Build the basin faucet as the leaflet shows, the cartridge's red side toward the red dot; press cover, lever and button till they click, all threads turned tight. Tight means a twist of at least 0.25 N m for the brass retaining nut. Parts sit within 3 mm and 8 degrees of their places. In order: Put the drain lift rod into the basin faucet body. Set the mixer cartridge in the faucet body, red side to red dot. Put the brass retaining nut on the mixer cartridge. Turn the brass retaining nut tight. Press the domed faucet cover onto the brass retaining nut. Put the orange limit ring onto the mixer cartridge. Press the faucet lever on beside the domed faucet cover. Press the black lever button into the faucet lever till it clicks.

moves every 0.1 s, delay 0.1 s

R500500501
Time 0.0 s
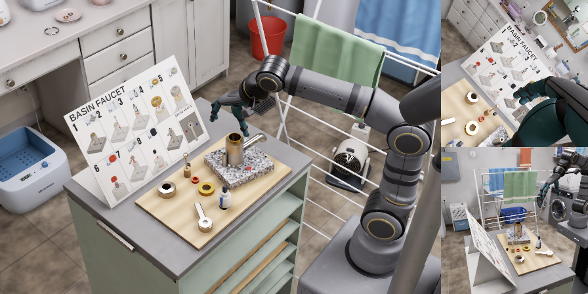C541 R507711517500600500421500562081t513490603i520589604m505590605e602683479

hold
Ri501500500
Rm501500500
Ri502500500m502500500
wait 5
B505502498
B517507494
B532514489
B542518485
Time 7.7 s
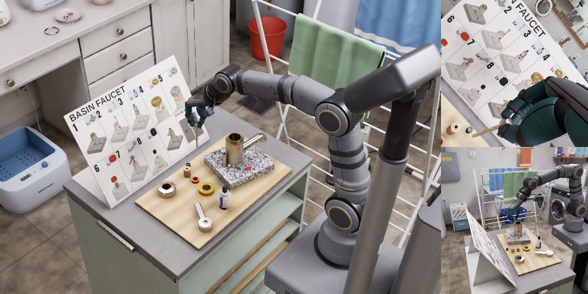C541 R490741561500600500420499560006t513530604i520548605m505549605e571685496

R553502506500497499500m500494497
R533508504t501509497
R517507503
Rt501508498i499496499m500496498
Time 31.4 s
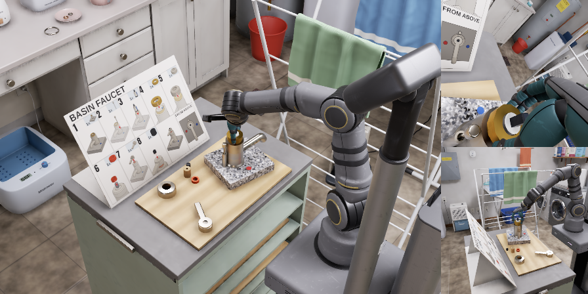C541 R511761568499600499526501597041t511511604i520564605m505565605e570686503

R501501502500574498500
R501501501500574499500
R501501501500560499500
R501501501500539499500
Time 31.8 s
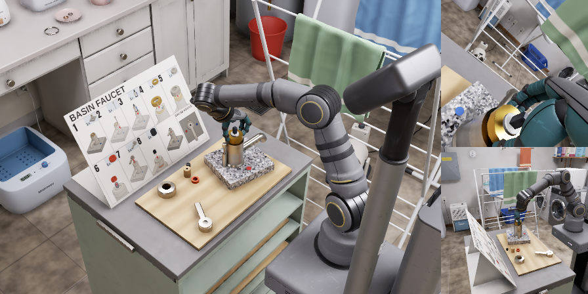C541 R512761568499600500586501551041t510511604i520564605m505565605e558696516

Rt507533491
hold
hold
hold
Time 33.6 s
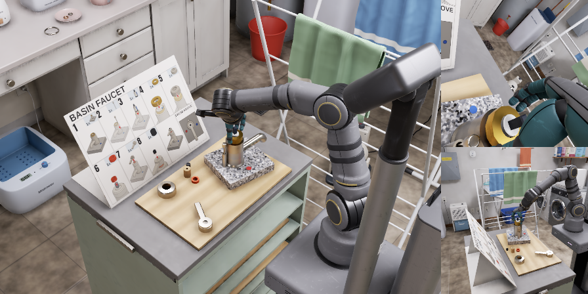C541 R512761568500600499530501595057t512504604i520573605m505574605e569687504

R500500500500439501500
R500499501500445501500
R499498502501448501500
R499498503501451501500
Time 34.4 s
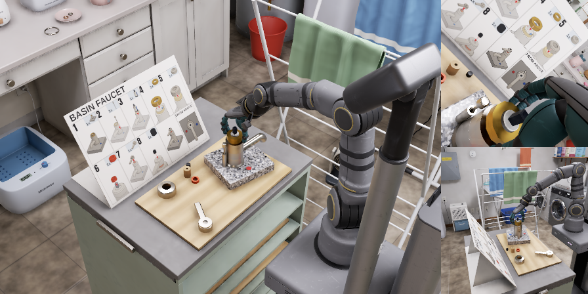C541 R512761568502600499422503562057t513504604i520573605m505574605e577684497

R498498501500432503500e509517554
R499498500500429502500
R500499500500428502500
R501499500500428502500
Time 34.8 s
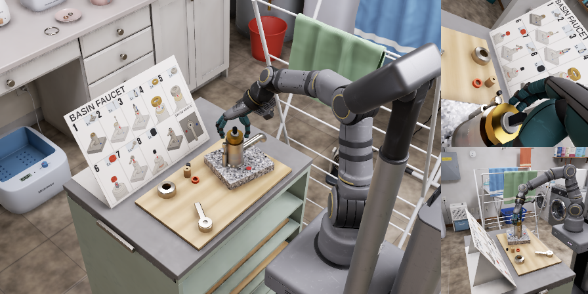C541 R511761568501600499400501497057t513504604i520573605m505574605e579688511

R501500501499429501500
R501501501499429501500
R501501501499433500500
R501501500500450500500
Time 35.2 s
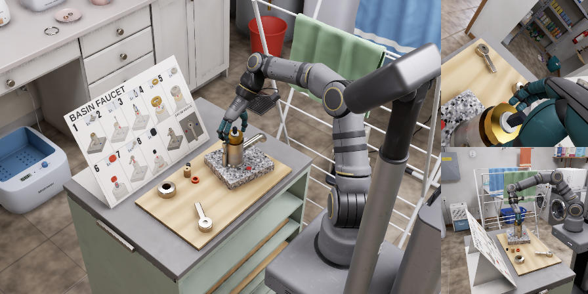C541 R511760568500600500430500429057t513504604i520573605m505574605e576700529

R501500500
hold
hold
hold
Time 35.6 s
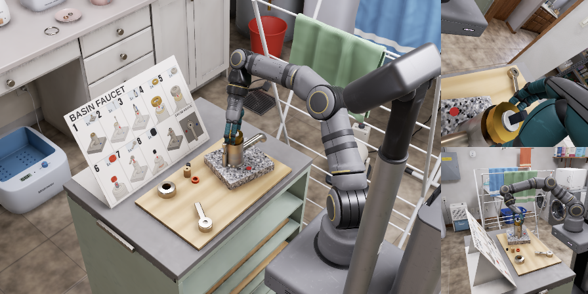C541 R512761568500600500467500406057t513504604i520573605m505574605e569708536

hold
R500500500t500506500i500495500m500495500
R500501500
Rt500506500i500495500m500495500
Rt500505500i500495500m500495500
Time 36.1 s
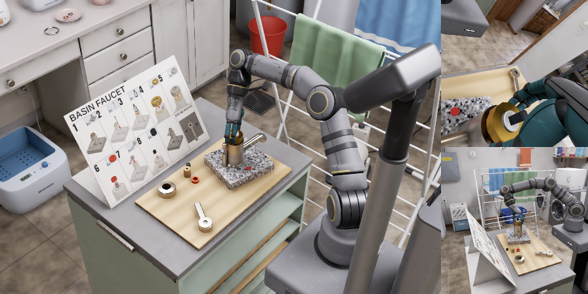C541 R512761568500600500467500406048t513509604i520569605m505570605e569708536

Rt500504500i499500500m500495500
R500500501500503500500t500500501i500499500m500499500
R501500501500521500500t501512499i499494500m500495499
R501500500500541500500t502524495i499487498m500489497
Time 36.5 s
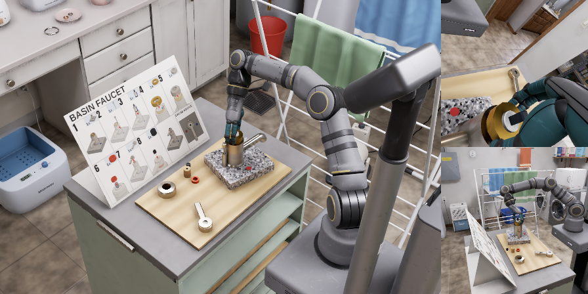C541 R511761568500600500463500407044t513511605i520568605m505568606e570707535

R501500500500559500500t503533490i498483497m500484495
R501499500500567499500t503531491
R500499500500570499500t504532490i498481496m499483495
R500499500500571500500
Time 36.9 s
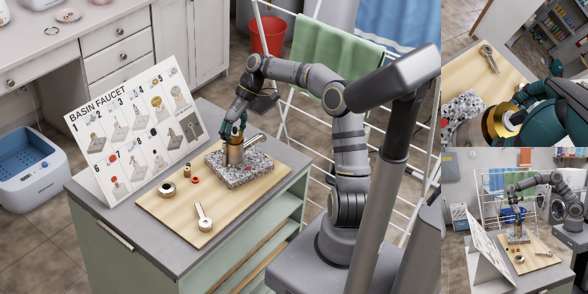C541 R512761568501600500415501448041t512513605i520567605m505567605e578695524

R500500500500572500500
R501500500501571500500
R501500500501568500500t504534490i498483497m500485496
R501500500501564500500
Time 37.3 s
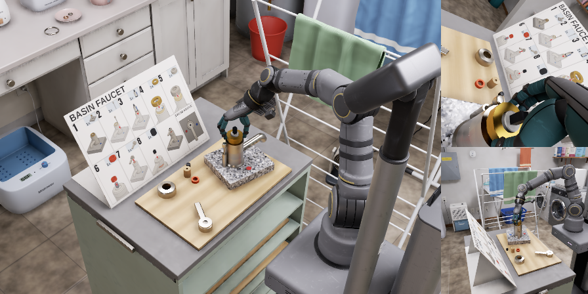C541 R512761568501600499401501512041t512512605i520566605m504566605e579688510

R501500500501559500500
R500500500500554500500
R500500500500549500500
R499500500500547500500
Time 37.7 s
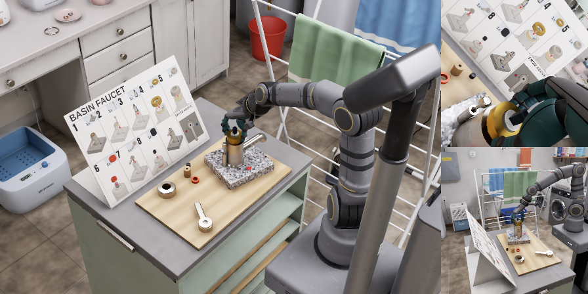C541 R512761567501600499427501568041t513513605i520567605m504566605e577684496

R499500500501548499500
R499500500501549499500
R499500501502555499500
R499500501502561499500
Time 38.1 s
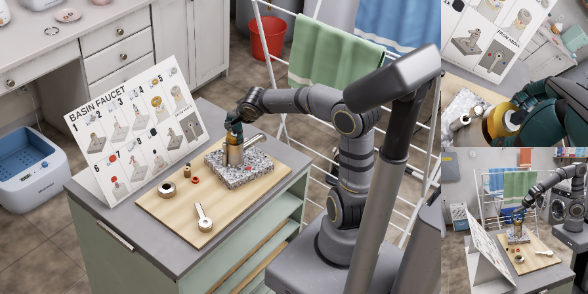C541 R512761567500600498469502595041t512513605i520567605m504566605e576684494

R499500502502567499500
R499499502502570498500e470519547
R499499502501571498500
R499500502501572498500
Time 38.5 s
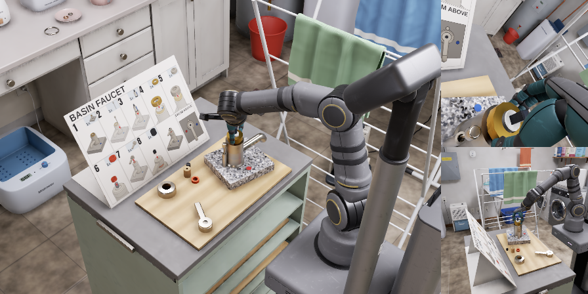C541 R512761567499600499537501593041t512513605i520567605m504566605e570687503

R499500502501572498500
R500500502500571498500
R500500501500556498500
R500499501500536498500
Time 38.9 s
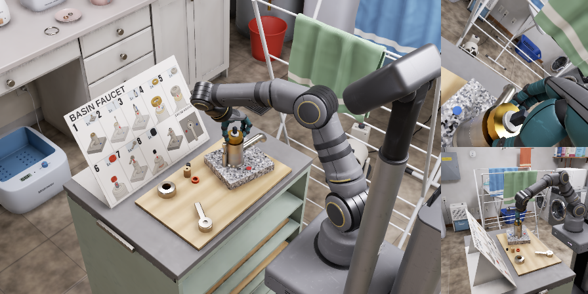C541 R512761567499600500594501535041t511513605i520567605m504566605e556698518

hold
hold
hold
hold
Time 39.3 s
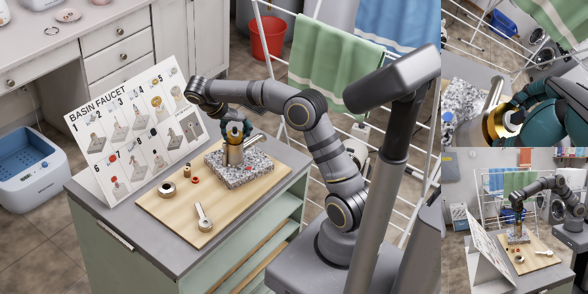C541 R512761567500600500598500521041t511513605i520567605m504566605e553701520

Rt505530491i499484497m500485496
Rt502514498i500493499m500493499
R501498503t500499500i500501500m500501500
R502498503500496500500t500499500
R502498504500479501500t500499500i500502500m500502500
R501499503500458501500t501499500i500502500m500502500e524476483
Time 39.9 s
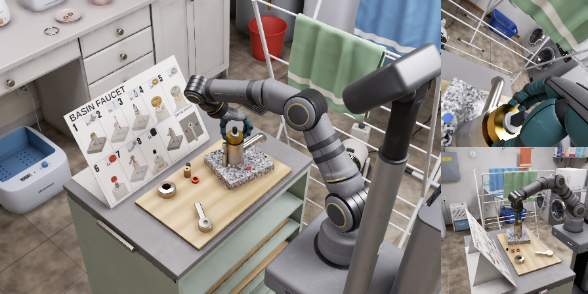C541 R512761568500600500597500523046t510510605i520568605m504568606e553701520

R501498502500441501500t501498500i500504500m500504500
R501499500500432500500t501492499i500507500m500507500
R501499499500429500500t501493499i500505500m501505500
R500500499500428499500i500502500m501502500
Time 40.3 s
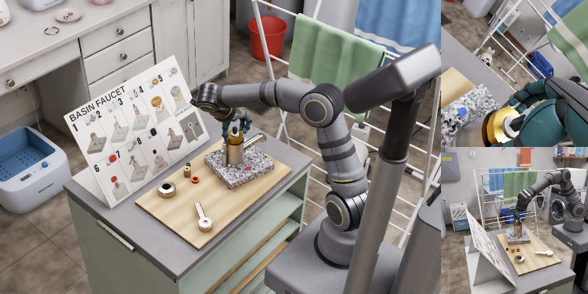C541 R512761568499600500561501579058t512503604i520574605m504574606e564691511

R500500500500428500500t501501500
R500500500500429500500i500499500
R500499500500434501500t500503501
R499499500500441501500
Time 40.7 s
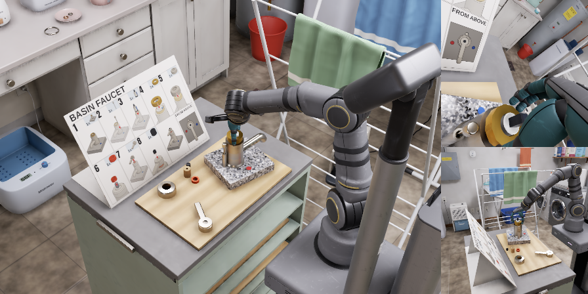C541 R512761568501600498490502600058t513504604i520574605m505574606e574685498

R499498501501447501500
R499498502501450501500
R500498503502452501500
R500499503501452501500
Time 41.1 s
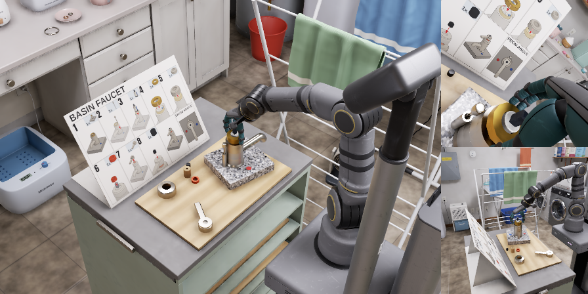C541 R512761567501600498445502583057t513505605i520574605m505574606e576684494

R499499502501447501500
R498499501500440502500
R497498501500433502500e511513548
R498498501500429503500
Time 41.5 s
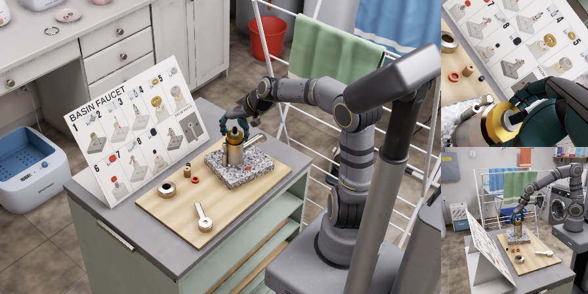C541 R512761568502600499409502541057t513505605i520574605m505574606e578684499

R499498501500428502500
R500499500500428502500
R501500500500428501500
R501501500500428501500
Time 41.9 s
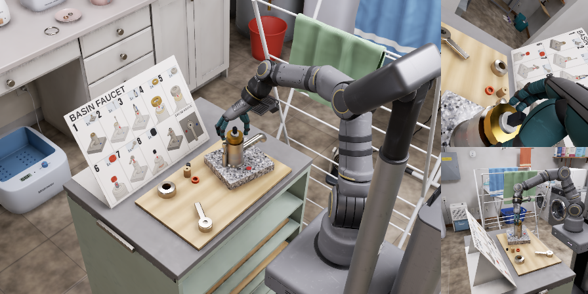C541 R511760568500600500406500467057t513505605i520574605m505574606e580691517

R501501501500428500500
R501501501499431500500
R501500500499448500500
R501500500499469499500
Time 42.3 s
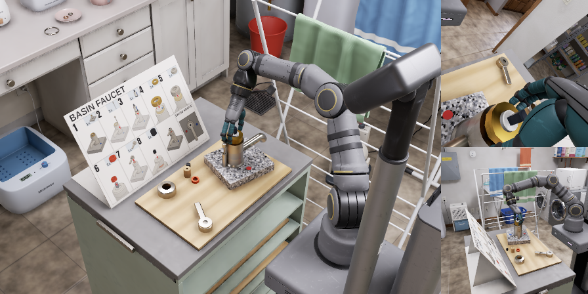C541 R511761568499600500455500411057t513505605i520574605m505574606e574704534

hold
hold
R501500500500499500500
hold
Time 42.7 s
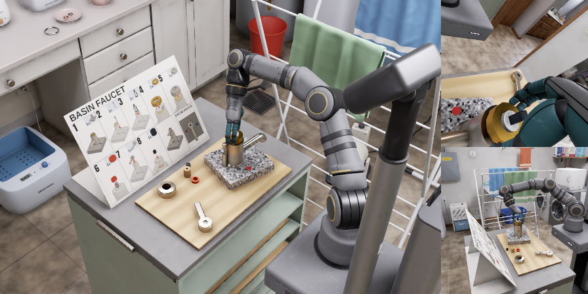C541 R512761568500600500472500404057t513505605i520574605m505574606e569710537

hold
R500500500i500498500m500498500
Rt500503500i500495500m500495500
hold
Rt500503500i500495500m500495500
R500500500t500503500i500495500m500495500
R500500500500504500500t500503500i500501500m500499500
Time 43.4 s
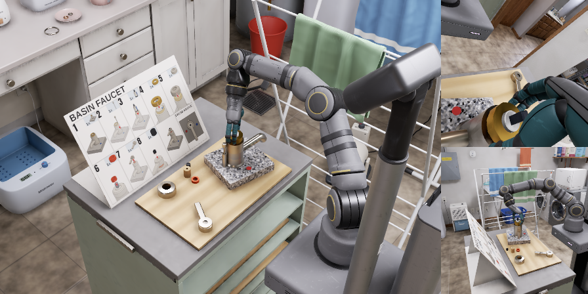C541 R512761568500600500472500404049t513508605i520569605m505569606e569710537

R500500501501521500500t500503500i500501500
R501500501501542500500t500504500
R501500500501559500500
R501499499500568500500t500504500
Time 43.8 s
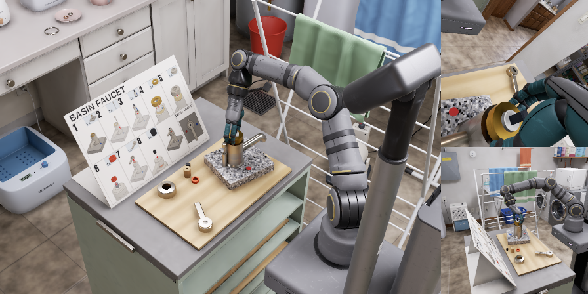C541 R511761568500600500457500410046t513510605i520570605m505569606e572706535

R501500499499571501500t501506499i500497500m500496499
R501500499499572501500t502518496i499491499m500490497
R501500499500572501500t503530492i499485498m500485496
R500500499500572500500t504532491i499485498m500485496
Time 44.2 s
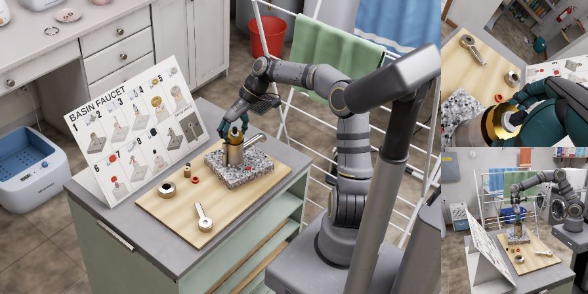C541 R512761568500600500408500461043t511512604i520568605m505567605e580693521

R500500499500571500500t505533490i499484497m500483495
R500500499500569500500i498484497
R500500499500563500500t506533490
R499500499500555500500
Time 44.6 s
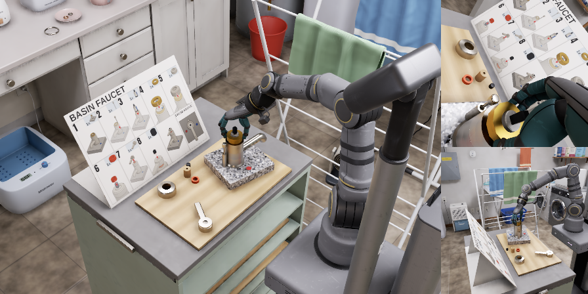C541 R512761568501600500406501535041t510513604i521567605m506567605e579685502

R499500499501549500500
R498500499501546500500
R498500499501546500500
R498500499501547500500
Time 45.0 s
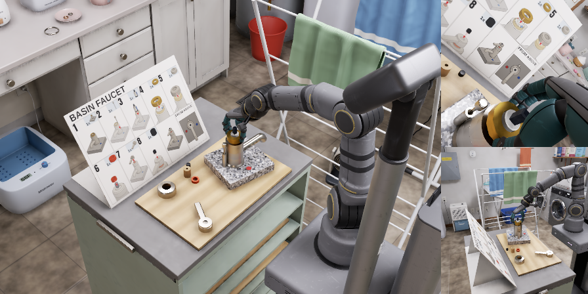C541 R512761567500600499445501584041t511513604i520567605m506567605e577684493

R498500500501552500500
R498499500501560499500
R498499501501567499500
R497499501501571499500e472518551
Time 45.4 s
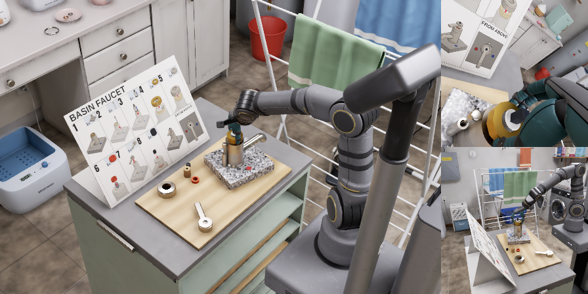C541 R512761567499600499498501600041t511514604i520567605m506567605e573685500

R497499502501572499500
R498499502501572499500
R498499502501572499500t507533490
R498499502500571499500
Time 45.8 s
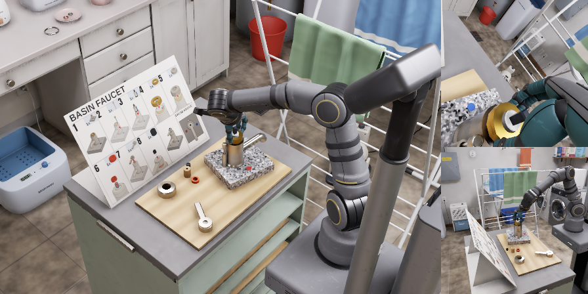C541 R512761567498600499560501580041t510513604i520567605m506567605e566690511

R499499502500557498500
hold
R499499501500517499500
hold
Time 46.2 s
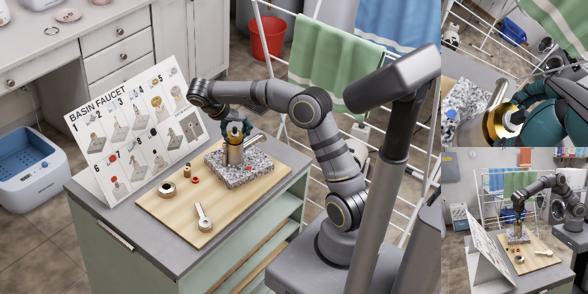C541 R511761567499600500596501528041t510513604i520567605m506567605e555700520

Rt508533489
R499499502
Rt507530491i498485497m499484496
Rt503514498i499493499m499493499
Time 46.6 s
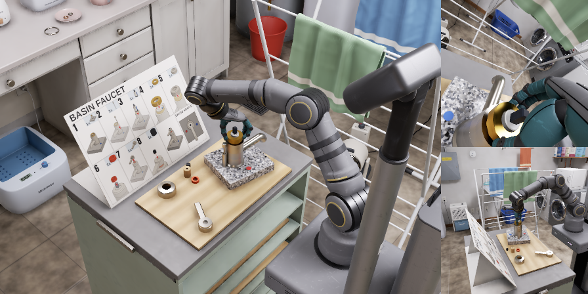C541 R511761567499600500597501522041t512513604i520567605m506567605e554701521

Rt499500500i501500500m501500500
R500498503t499499500i500501500m501501500
R500498504499499499500t500498500i500501500m501501500
R501498504499484499500t500498500i500502500m500502500e508495498
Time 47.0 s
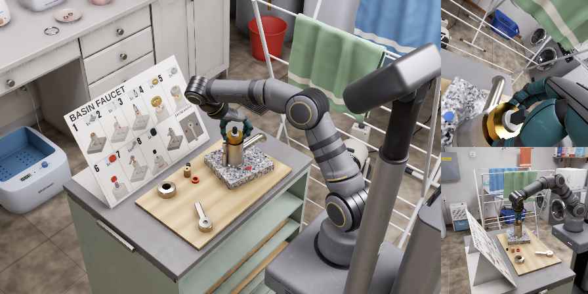C541 R511761567499600501597501522045t511511604i520569605m505569605e554701521

R501499503499463499500t501497500i500504500m500503500
R501499502500444500500t502491499i500507500m500508499
R500499500500433500500t502493500i500504500m500506500
R500499500500429500500t501496500i500501500m500502500
